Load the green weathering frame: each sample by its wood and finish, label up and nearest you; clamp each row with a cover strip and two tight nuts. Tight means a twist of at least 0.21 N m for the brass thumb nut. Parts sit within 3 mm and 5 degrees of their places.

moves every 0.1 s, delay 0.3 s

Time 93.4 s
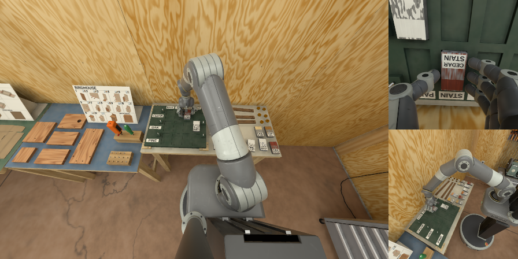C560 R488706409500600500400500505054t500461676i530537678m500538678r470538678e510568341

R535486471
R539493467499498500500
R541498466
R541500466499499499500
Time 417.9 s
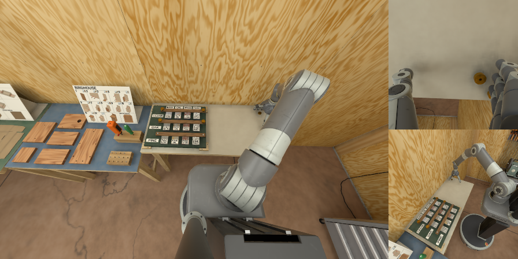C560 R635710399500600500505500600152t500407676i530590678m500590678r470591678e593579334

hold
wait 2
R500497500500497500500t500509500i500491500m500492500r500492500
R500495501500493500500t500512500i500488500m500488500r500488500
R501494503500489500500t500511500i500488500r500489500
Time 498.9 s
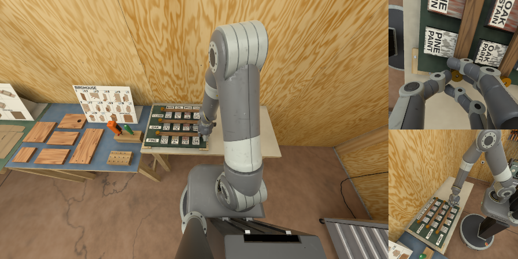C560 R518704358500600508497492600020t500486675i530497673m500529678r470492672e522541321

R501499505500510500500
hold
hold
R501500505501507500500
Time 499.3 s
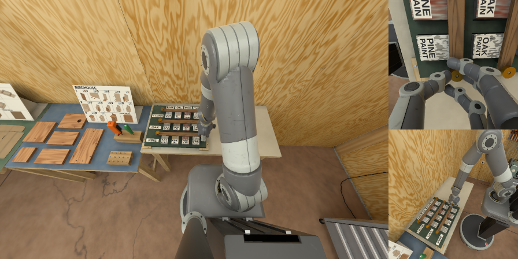C560 R518704358501600508514492599020t500485675i530497673m500529678r470492672e518542320

R501500505501513500500
R501499505501515499500e485502496
R501499505500516500500e484503496
R501500505500517500500e486503497
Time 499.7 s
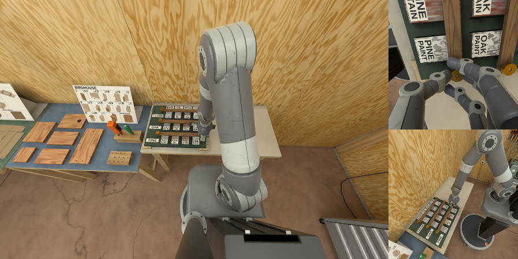C560 R518704358502600508523492597020t500485675i530497673m500529678r470492672e517542320

R502500505501516500500
R502499505501510500500
hold
hold
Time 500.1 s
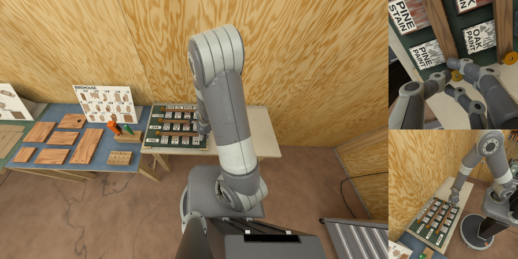C560 R518704358504600507546492588021t500485675i530497673m500529678r470492672e511543318

R501500505501507500500
R501500506501513500500
R500499507501515499500
R500499507501516499500
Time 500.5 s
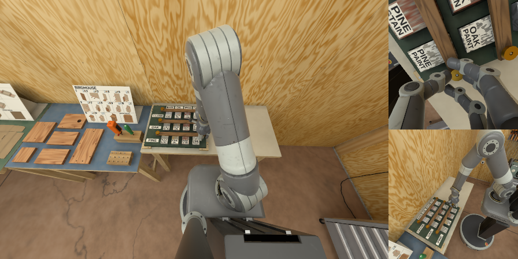C560 R517704358504600507550492586020t500485675i530497673m500529678r470492672e510543318

R499499508501517500500
R499499508501516500500
R500499508501510500500
hold
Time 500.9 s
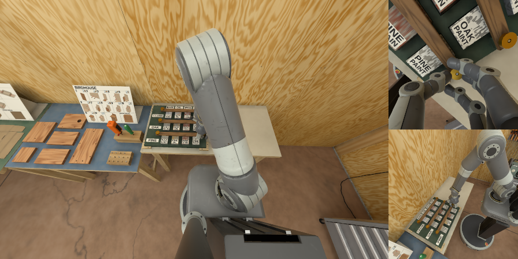C560 R517704358506600505569492572019t500485675i530497673m500527678r470492672e504544316

hold
R500500501500500500500
hold
Ri500499500m500480494r500499500
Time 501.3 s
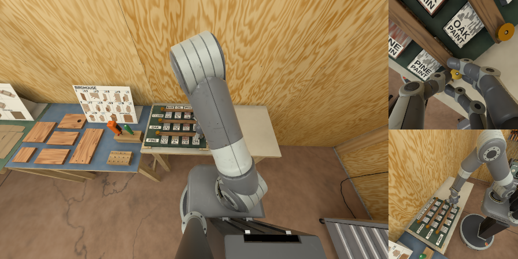C560 R517704358507600505575492566019t500485675i530497673m500527678r470492672e502545316

Rt500519491m500479493
R500500500500500500500
hold
hold
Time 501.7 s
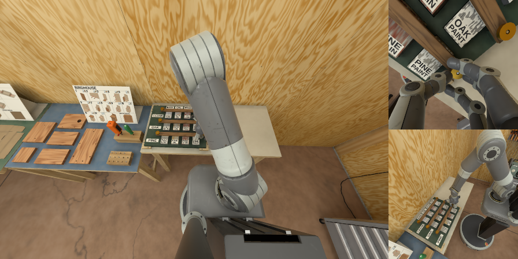C560 R517704357507600504574492566018t500487674i530497673m500528678r470491672e502545315

hold
hold
R500500500500500500500
Rt500517493m500478493r500499500
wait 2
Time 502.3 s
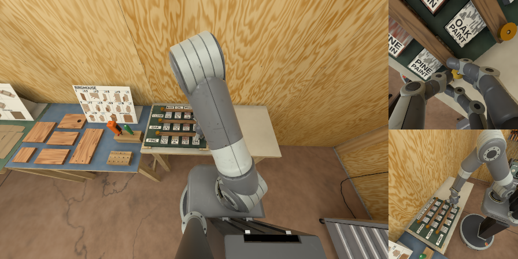C560 R517704356507600504574492567018t500488674i530496673m500529678r470491672e502545315

R500500502t500510495m500486496
R501499507501501500500t500502499m500497500
R501499510502502501500t500499499i500501500m500501500r500502500
R501499510t500499499i500503500m500503500r500504500
Rt500499499i500505501m500505500r500505501
Rt500498499i500511502m500507500r500511502
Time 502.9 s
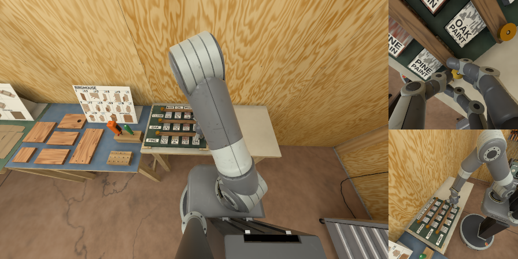C560 R517704357507600505574492566020t500485676i530496673m500529679r470490672e503545316

Rt500490499i500518503m500512500r500524504
R501500502t500488499i500519503m500508500
Rt500488499i500520503m500503499r500519503
Rt500495500i500514502m500497499r500516502
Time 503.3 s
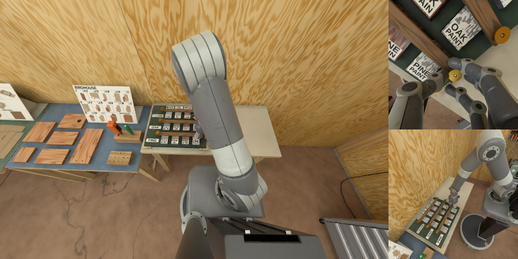C560 R517704359506600506575492566033t500478676i530503674m500535679r470498673e503545316

Rt500500501m500494500r500512502
Ri500504501m500493500
R501499500499497501500t500502500m500493500
R502498501495491504500t500501500m500493500
